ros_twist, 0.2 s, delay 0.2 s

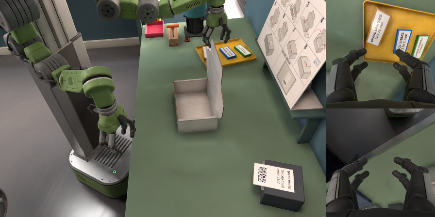R 468 -280 942, 7 0 -100, -1 100 0, 60, tips 18 -38 147, 18 38 146, -18 38 147, -18 -38 147. L 528 425 931, 5 0 -100, 65 76 3, 65, tips 19 41 147, 18 -40 147, -18 -40 147, -18 40 147. Base. Camera 897 -643 1633, -39 58 -72, 87 49 -8

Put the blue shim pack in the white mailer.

right_twist: {linear: {x: 0.002, y: 0.003, z: 0.000}, angular: {x: 0.00, y: 0.00, z: 0.00}}
right_gripper: {position: 0.060}
right_thumb: {thumb_x: 0.000, thumb_y: 0.000, thumb_z: 0.000}
right_index: {index_x: 0.000, index_y: 0.000, index_z: 0.000}
right_middle: {middle_x: 0.000, middle_y: 0.000, middle_z: 0.000}
right_ring: {ring_x: 0.000, ring_y: 0.000, ring_z: 0.000}
left_twist: {linear: {x: 0.076, y: 0.122, z: -0.041}, angular: {x: 0.00, y: 0.10, z: -0.03}}
left_gripper: {position: 0.066}
left_thumb: {thumb_x: 0.000, thumb_y: 0.000, thumb_z: 0.000}
left_index: {index_x: 0.000, index_y: 0.000, index_z: 0.000}
left_middle: {middle_x: 0.000, middle_y: 0.000, middle_z: 0.000}
left_ring: {ring_x: 0.000, ring_y: 0.000, ring_z: 0.000}
cmd_vel: {linear: {x: 0.000, y: 0.000}, angular: {z: 0.00}}
